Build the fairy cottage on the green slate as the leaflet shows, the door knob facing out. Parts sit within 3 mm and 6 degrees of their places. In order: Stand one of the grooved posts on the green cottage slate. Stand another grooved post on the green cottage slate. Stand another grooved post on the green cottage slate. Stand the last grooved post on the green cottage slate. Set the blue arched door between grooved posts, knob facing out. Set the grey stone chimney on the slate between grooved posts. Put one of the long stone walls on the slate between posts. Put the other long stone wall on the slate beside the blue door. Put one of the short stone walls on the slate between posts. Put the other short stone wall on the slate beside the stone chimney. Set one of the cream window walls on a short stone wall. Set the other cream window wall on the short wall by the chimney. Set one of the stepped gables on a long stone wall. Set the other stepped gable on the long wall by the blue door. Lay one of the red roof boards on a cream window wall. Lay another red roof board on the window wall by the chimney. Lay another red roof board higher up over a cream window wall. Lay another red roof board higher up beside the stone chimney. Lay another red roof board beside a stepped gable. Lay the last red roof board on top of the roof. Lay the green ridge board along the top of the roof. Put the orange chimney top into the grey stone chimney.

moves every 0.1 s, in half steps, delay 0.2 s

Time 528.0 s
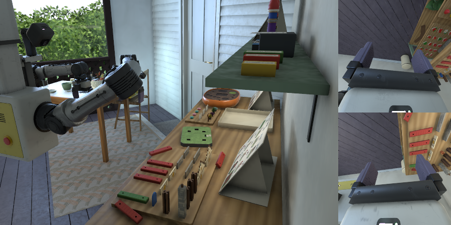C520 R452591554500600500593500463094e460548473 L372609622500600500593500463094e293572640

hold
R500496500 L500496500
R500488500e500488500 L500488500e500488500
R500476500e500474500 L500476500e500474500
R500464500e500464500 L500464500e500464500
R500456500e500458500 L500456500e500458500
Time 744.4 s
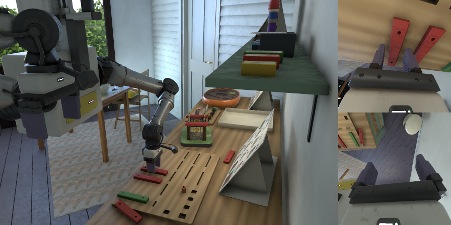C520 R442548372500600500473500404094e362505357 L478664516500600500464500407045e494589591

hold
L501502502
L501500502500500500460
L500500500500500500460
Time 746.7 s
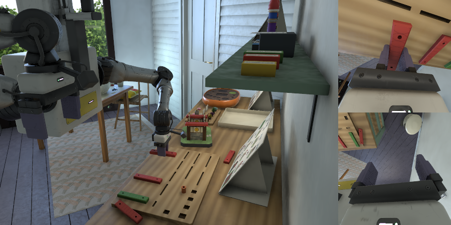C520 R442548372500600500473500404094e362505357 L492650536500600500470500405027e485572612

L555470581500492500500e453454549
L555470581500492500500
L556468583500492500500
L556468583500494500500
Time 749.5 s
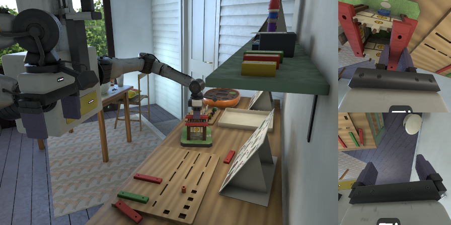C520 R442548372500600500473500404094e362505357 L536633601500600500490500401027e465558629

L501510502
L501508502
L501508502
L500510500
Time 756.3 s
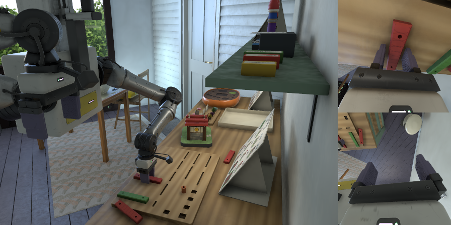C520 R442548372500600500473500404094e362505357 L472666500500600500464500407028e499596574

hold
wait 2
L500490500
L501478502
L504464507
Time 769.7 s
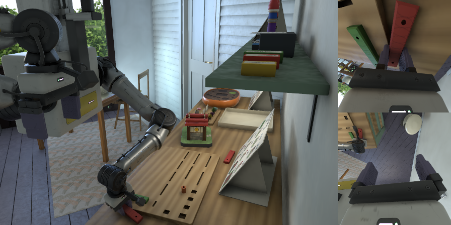C520 R442548372500600500473500404094e362505357 L454667454511595528435528429027e490602508

L504462507
L511454519498498501500
L522462543497496499500e535476544
L533474567497492499500e540478567
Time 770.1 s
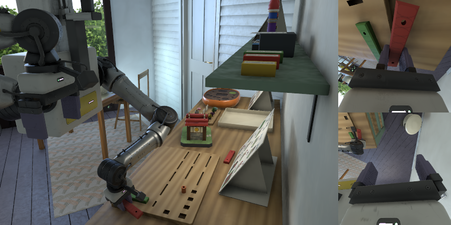C520 R442548372500600500473500404094e362505357 L455659455511596527436527429027e493599510

L541480586496490501500e543480589
L546480592494490499500
L548478596494490499500
L548478596494488499500
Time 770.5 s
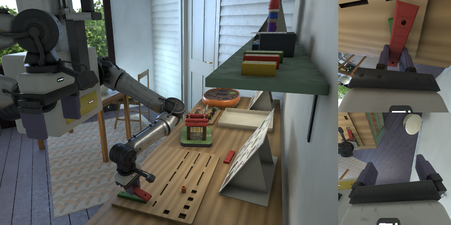C520 R442548372500600500473500404094e362506357 L465653475510597524441525423027e503594529

L548478596496488501500
L548478596496490501500
L550478594494490499500e504454620
L550476594494488499500
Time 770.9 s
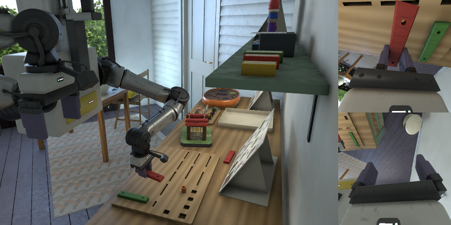C520 R442548372500600500473500404094e362506357 L475648497508598520448521417027e507588556

L547476594496488501500
L545478595496488501500
L547478594494490499500
L550478594494490499500
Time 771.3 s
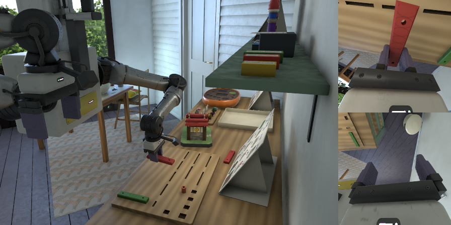C520 R442548372500600500473500404094e362506357 L486643517506598516456517412027e503577583

L548478596496488501500e444450606
L548478596496488501500
L550476594496488501500
L547476594496488501500
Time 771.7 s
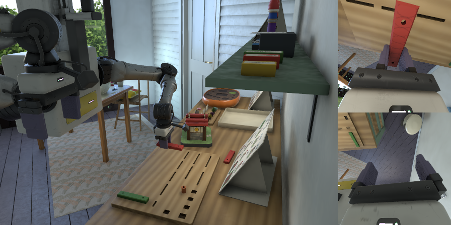C520 R442548372500600500473500404094e362506357 L495639536505599513462514408027e490567607

L547478594494488499500
L550478594494490499500
L548476596494490502500
L548476596494488502500
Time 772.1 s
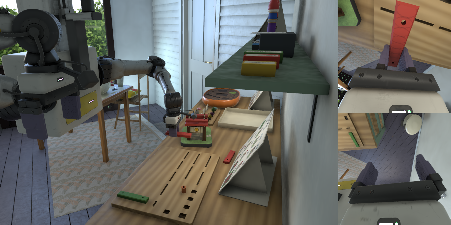C520 R442548372500600500473500404094e362506357 L507633559503600509471509405027e474560623

L550478594496488501500
L548478593496488501500
L548476593496488501500
L548476596496488501500
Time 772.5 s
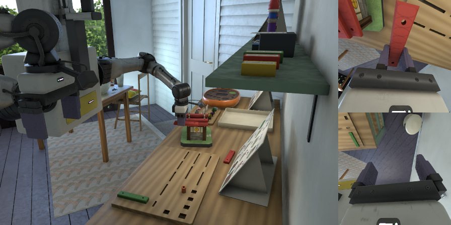C520 R442548372500600500473500404094e362505357 L518628580502600504480505402027e461556631

L548478596496490501500
L546480590496490501500
L539494575497490502500
L530508559498492501500
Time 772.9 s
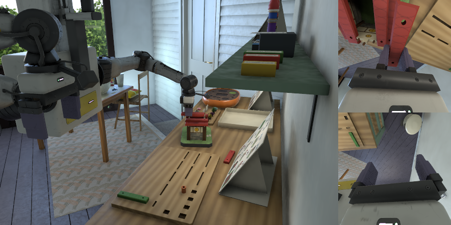C520 R442548372500600500473500404094e362505357 L527624598501600501487501401027e457555633

L516520535
L506524513
L501520502
L500510500
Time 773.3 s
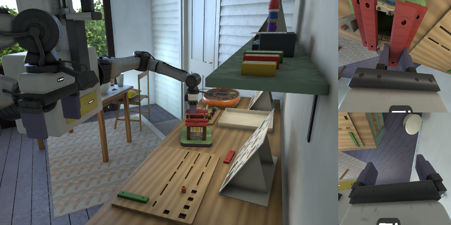C520 R442548372500600500473500404094e362505357 L531628607500600500490500400027e458556633

L500504500
hold
hold
hold
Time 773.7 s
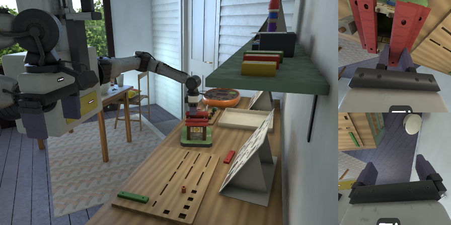C520 R442548372500600500473500404094e362505357 L531629607500600500490500400027e458556632

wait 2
L502504499
L502506499
L502508499
L500508500
L501510502
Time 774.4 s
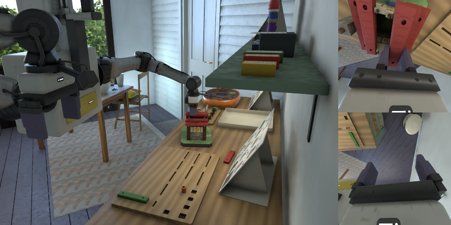C520 R442548372500600500473500404094e362505357 L532629607500600500490500400027e459556632

L501510502
L500508500
L500508500
L498510501
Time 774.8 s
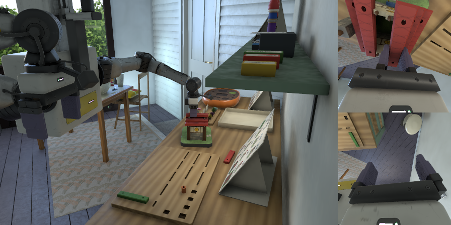C520 R442548372500600500473500404094e362505357 L532632607500600500490500400027e459556632

L500510500
L500508500
L500506500
hold
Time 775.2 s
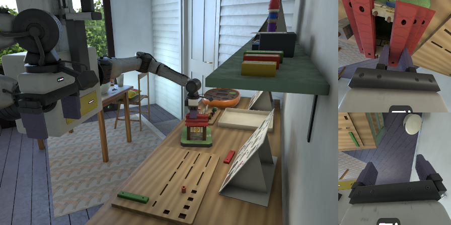C520 R442548372500600500473500404094e362505357 L532634607500600500490500400027e460557632

hold
L500500500498500501511
hold
hold
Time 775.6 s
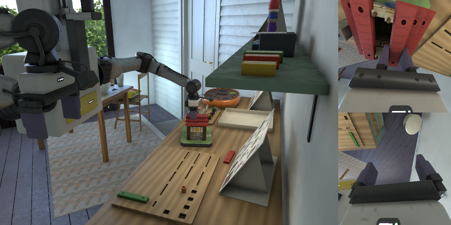C520 R442548372500600500473500404094e362505357 L532634607500600500490500400027e460557632

hold
hold
hold
L500490500
L500476500
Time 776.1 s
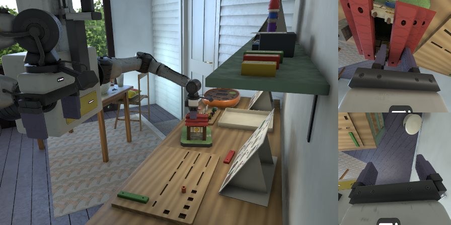C520 R442548372500600500473500404094e362505357 L532634607500600499490499400038e460557632

L500456500
L504446495500498500500
L515462480500488500500
L529486464500476500500
